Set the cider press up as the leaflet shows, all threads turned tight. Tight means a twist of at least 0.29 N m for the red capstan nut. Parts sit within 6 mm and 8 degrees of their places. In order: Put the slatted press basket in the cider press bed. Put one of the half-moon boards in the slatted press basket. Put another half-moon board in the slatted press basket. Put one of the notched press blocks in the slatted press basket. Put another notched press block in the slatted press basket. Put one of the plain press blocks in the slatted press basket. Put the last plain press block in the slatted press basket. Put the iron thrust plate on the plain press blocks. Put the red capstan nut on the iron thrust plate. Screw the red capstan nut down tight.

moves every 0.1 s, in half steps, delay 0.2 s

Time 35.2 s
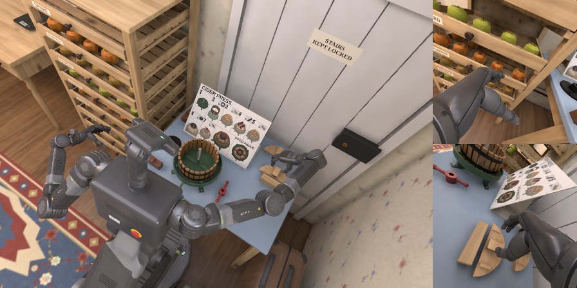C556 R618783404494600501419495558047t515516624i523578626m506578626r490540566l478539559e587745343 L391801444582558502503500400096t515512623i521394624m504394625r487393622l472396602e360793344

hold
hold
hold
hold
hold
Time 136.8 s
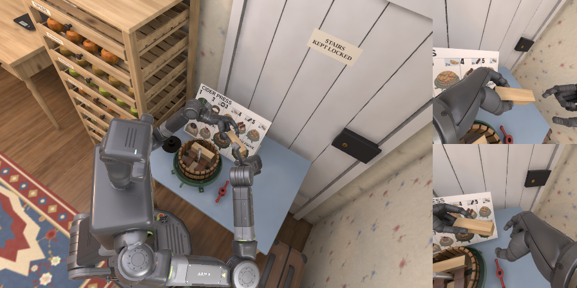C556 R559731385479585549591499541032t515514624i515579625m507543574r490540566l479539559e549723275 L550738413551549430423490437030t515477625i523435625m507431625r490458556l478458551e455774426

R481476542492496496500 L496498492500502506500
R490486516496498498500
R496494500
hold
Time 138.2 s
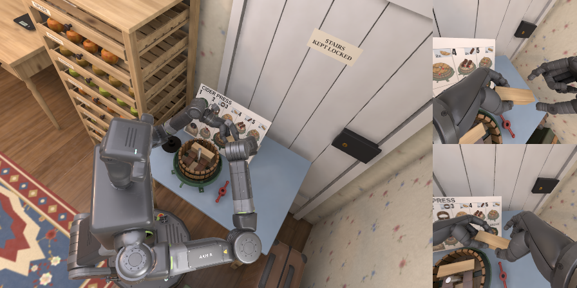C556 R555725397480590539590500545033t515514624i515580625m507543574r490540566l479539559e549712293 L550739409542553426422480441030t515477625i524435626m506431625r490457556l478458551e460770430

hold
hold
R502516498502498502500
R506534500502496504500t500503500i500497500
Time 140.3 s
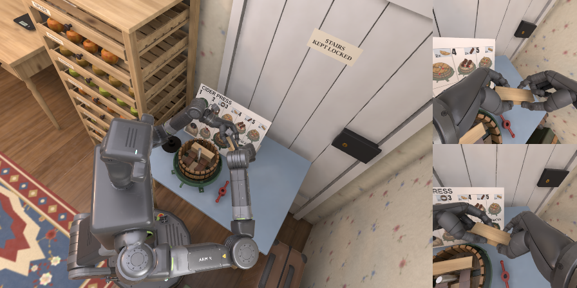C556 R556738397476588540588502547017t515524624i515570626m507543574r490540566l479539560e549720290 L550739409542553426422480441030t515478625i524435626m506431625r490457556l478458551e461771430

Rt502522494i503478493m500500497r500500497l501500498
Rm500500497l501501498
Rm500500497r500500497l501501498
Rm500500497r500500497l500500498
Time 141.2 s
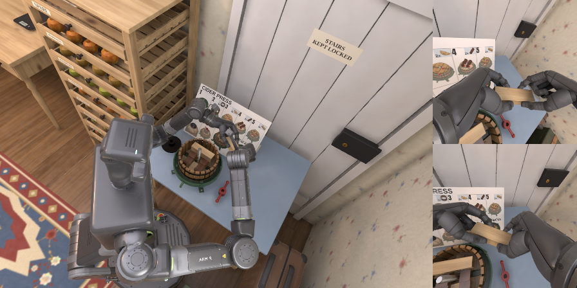C556 R556738397476589540588502547015t515526624i515569625m507544565r491541558l479540553e549720290 L550739409542553426422480441032t515479625i524434626m506430625r490457556l478458551e461771430

Lt500502500i500497500m500497500
Lt501508500i500489500m500492500r500501504l500501503
Lt501506500m500494500
Rr500502500l500501500 Lt500503500r500502507l501502506
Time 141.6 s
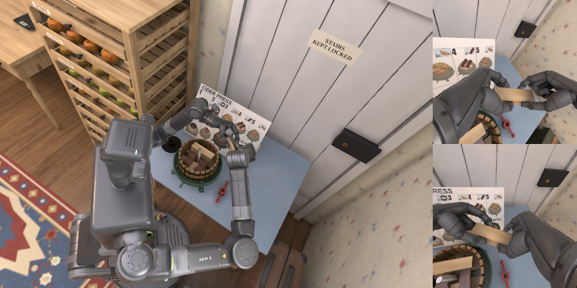C556 R555738397476589540588502547016t515526624i515569625m507544563r490542556l479541551e549720290 L550739409542553426422480441037t514481625i524431626m506427625r490457556l478458551e461771430

Ll500501503
Lr500500503l500500503
Lr500500502l500500502
Lr500500502
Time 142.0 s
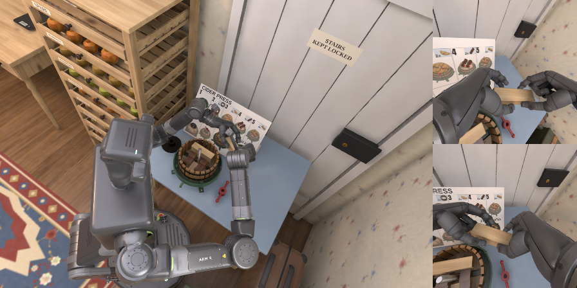C556 R555738397476589540588502547016t515526624i515569625m507545563r490543556l478542551e549720290 L550739409542553426422480441049t515485625i524422626m506422626r490459563l478460556e461771430

hold
Lr500500502l501500501
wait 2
L488486518l500501501
L477474538m500499500
L473464559
L475462570500498500500t500501500i500499500m500498500
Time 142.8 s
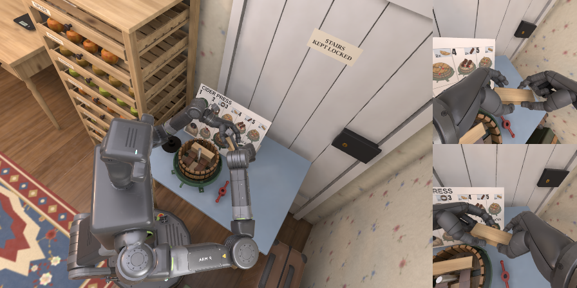C556 R556738397476589540588502547016t515526624i515569625m507545563r490543556l478542551e549720290 L549739409542553426422480441049t515485625i524422626m506422626r490459566l479460559e460770431

L480470592504486500500
R498498494500498500500 L480486606506474500500t500502500i500498500
R489498474498490502500 L466518607510464498500m500499500
R473500451494478506500 L444548595512460498500i500498500m500499500
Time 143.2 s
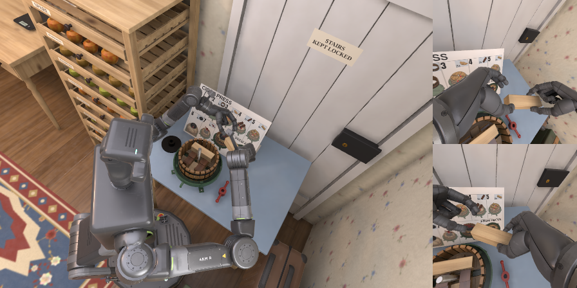C556 R555738397476589540588502547016t515526624i515569625m507545563r490543556l478542551e549720290 L545732424544553428423480439050t515486625i524421626m506420626r490459566l478461559e458766438

R447508429490462510500 L427574571514458498500e407552424
R421520424488452512500 L417586550514458498500t500501500m500498500
R399532438486446512500 L411594532514458498500m500499500
R387544464484446512500 L406600522516460498500t500502500i500499500m500498500
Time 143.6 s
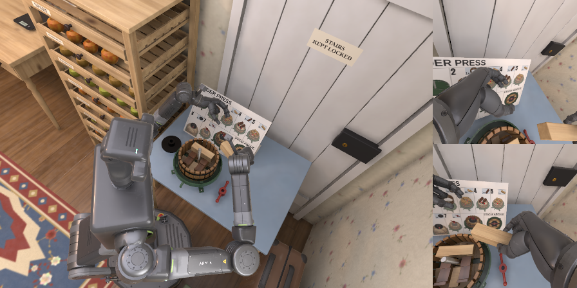C556 R550739390469589533581507558016t515526624i515569625m507545563r490543556l478542551e549721284 L537740444561557445441486421053t515487625i524419626m506419626r490459566l478461559e445770433

R384550504486460508500 L404598512514468498500e389522358
R389554538490476506500 L404598508510478500500i500498500e358482387
R407548566496488502500 L400594502506488500500e327436423
R432540579 L396588496502494498500e337416435
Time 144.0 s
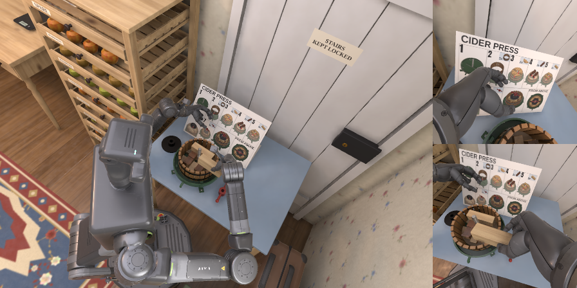C556 R530746381455588512558518580016t515526624i515569625m507545563r490543556l478542551e548726282 L520758450573560467463495407056t514488625i524418626m506418626r490459566l478461559e425778408

R463542567 L392582488500498496500e365414425
R487546542 L390574480500500494500
R504548520 L391556472502500496500
R508546508 L395540468502498496500
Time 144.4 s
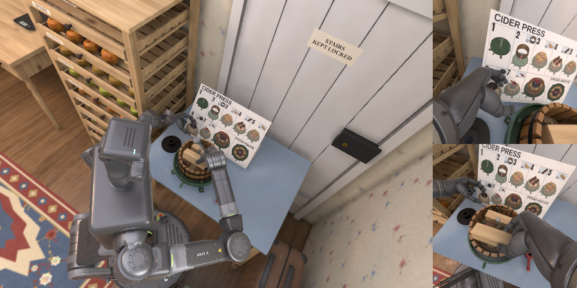C556 R515756395454588507553521582016t515526624i515569625m507545563r490543556l478542551e545730297 L500776450575560473468497405057t514489625i524417626m506417626r490459566l478461559e395765393

R506532502 L415520472
L436508481
L470500487500500498500
hold
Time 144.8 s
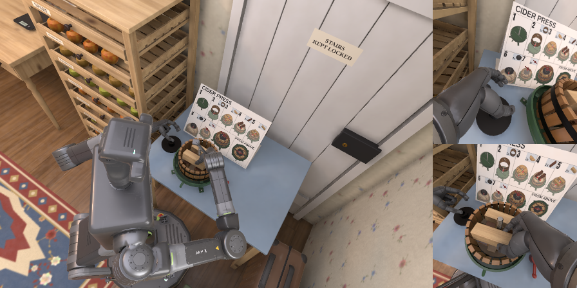C556 R515764398454588508553520582016t515526624i515569625m507545563r490543556l478542551e542734298 L480785445577558474469499405057t514489625i524417626m506417626r490459566l478461559e378746382

hold
L504498498
hold
hold
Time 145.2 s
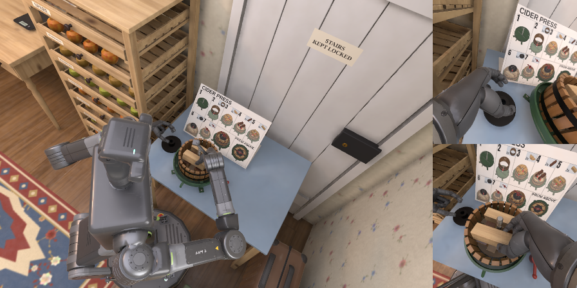C556 R515765398454588508553520582016t515526624i515569625m507545563r490543556l478542551e542734298 L476785444578557474469500405057t514489625i524417626m506417626r490459566l478461559e376742380

hold
R502498500
L504498500
L506498500
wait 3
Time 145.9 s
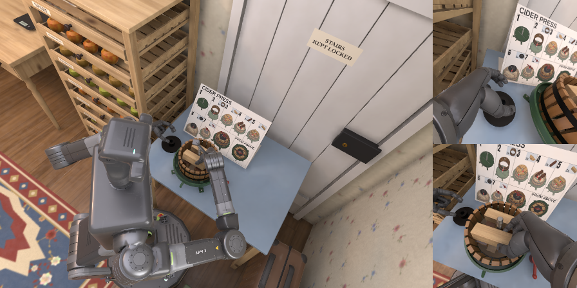C556 R515764398454588508553520582016t515526624i515569625m507545563r490543556l478542551e542734298 L476785444578557474469500405057t514489625i524417626m506417626r490459566l478461559e376742381

R504506498502502506500
R506514498502506508500
R506518498502506508500
R504516498
R502512498e500502498
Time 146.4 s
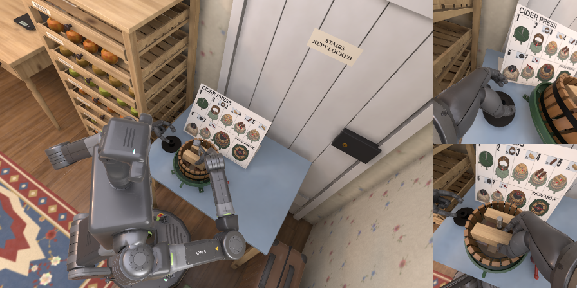C556 R516766398451587509554521582016t515526624i515569625m507545563r490543556l478542551e542736297 L476785444578557474469500405057t514489625i524417626m506417626r490459566l478461559e376742381

R502508500
R504502502
R504502504
R504500502504500498500
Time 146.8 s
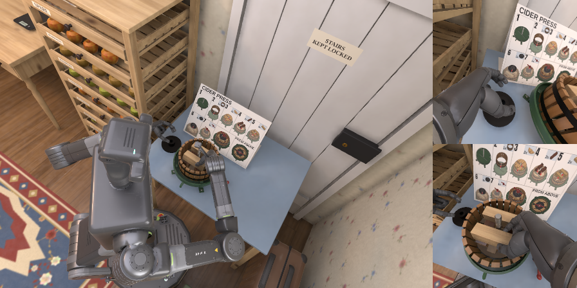C556 R516768398451586511555521581016t515526624i515569625m507545563r490543556l478542551e542737296 L476785444578557474469500405057t514489625i524417626m506417626r490459566l478461559e376742381

R502500498508500494500
R500502494516500490500
R498504490520500488500
R496506488522500488500
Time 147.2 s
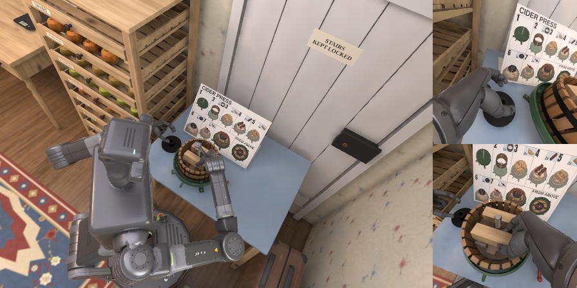C556 R516769399452587512555519581016t515526624i515569625m507545563r490543556l478542551e542737296 L476785444578557474469500405057t514489625i524417626m506417626r490459566l478461559e376742381

R496506490520500488500
R498504492
hold
R502502500500500500500
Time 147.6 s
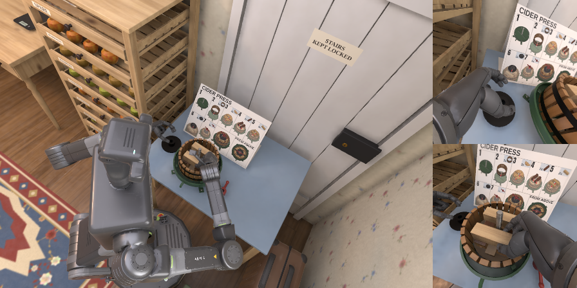C556 R515770398459588524556503583016t515525624i515568625m507545563r490543556l478542551e541742290 L476785444578557474469500405057t514489625i524417626m506417626r490459566l478461559e376742381

R502502500
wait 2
Rt501511497i501489497
R502504498t500499500i500499500
Ri500501500
Rt500499500i500502500
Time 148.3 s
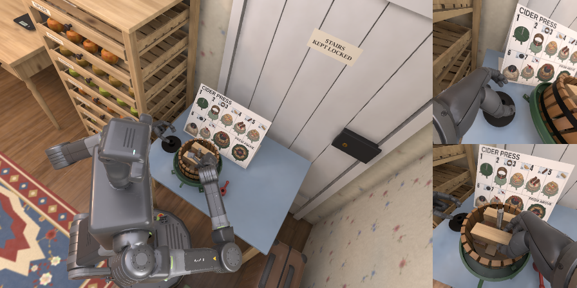C556 R515770398460588526556500583017t515525624i515569625m507545563r490543556l478542551e540743289 L476785444578557474469500405057t514489625i524417626m506417626r490459566l478461559e376742381

Rt500499500i500502500
Rt500498500i500502500
Rt500494500i500505500m500499504r500498503l501498502
Rt500495500i500504500m500498507r500499503l500499503
Rt500497500i500502500m500498508r500498506l501498506
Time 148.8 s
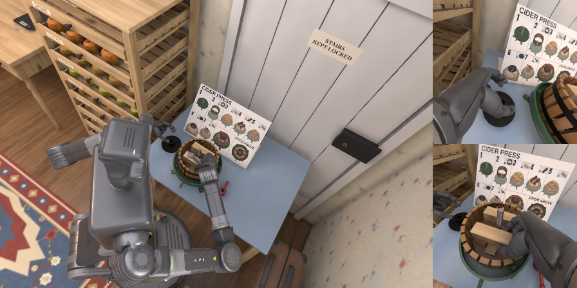C556 R515771398460588526556501583021t515522625i515572625m507545563r490543556l478542551e540743289 L476785444578557474469500405057t514489625i524417626m506417626r490459566l478461559e376742381

R506500500m500500506r500499504l500500504
Rm499501505l500499502
Rr500500502l500500502
R502498500r500500502
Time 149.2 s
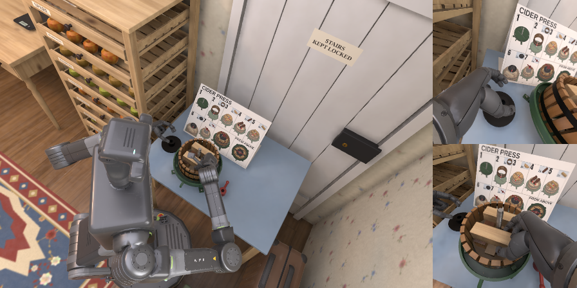C556 R516771398460588526556501583026t515518625i515575625m507543571r490541562l478540557e540743289 L476785444578557474469500405057t514489625i524417626m506417626r490459566l478461559e376742381

Rm500500501
Rr500500502l500500501
R502488498 L502504500
R502468498 L504512498502500500500
R504450498r500499501l501499501 L504520496m500501500
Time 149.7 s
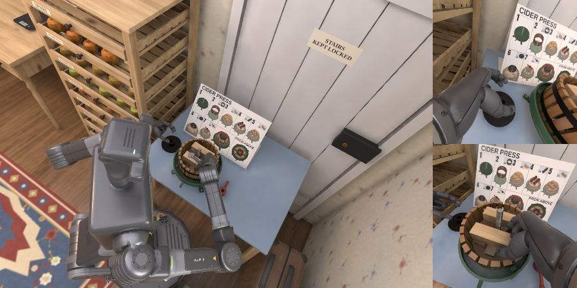C556 R516771398460588526556501583026t515518625i515575625m506543574r490541565l478540558e540743289 L476785444578557474469500405057t514489625i524417626m506417626r490459566l478461559e376742381

R508442494500504500500 L502524496t501490499i500504499m500505499r500500499l500500499
R524444480500516500500 L502526496t501499500i500502500m500502500r500501500l501500500
R549450457502534502500e515480464 L502528498t501492499i500504499m500504499
R573456435502548502500 L502528498t500502500i500501500m500501500
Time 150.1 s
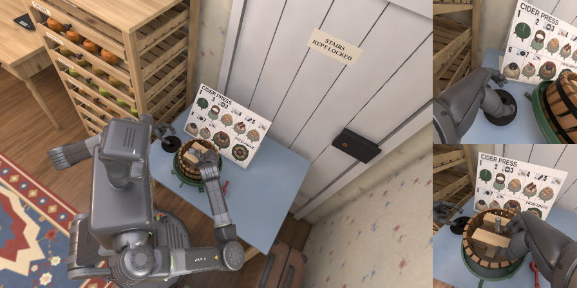C556 R516762397461588526557501582026t515518625i515575625m506543574r490540566l479539559e542739290 L476789444578557475469500405051t515485625i524419625m506420625r490459566l478461559e377744380

R588462424504558502500 L502528498
R592468422502560502500 L502524498m500499500
R587476426502558502500 L502520498
R577482437502550500500 L502516500
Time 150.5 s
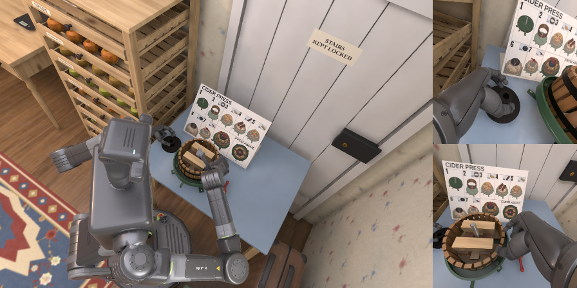C556 R530753386471587540580500560026t515518625i515575625m506543574r490540566l479539560e544737280 L476795444578557475469501405049t515485624i524420625m506421625r490460566l479461559e379746379

R559492451502538500500 L502516500
R539496469500524500500 L502510500t500495500i500505500m500504500
hold
Lt500495500i500505500m500504500
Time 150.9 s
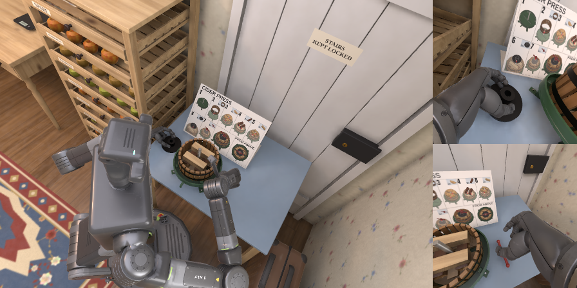C556 R544750375484586548595500533026t515518625i515575625m506543574r490540566l479539560e544737271 L476799444578557475469500405050t515485624i524420625m506420625r490460566l479461559e380749379

Lt500496500i500505500m500504501
Lt500496500i500505500m500504501
Lt500496500i500505500m500504500
Lt500499500i499500500m500506500
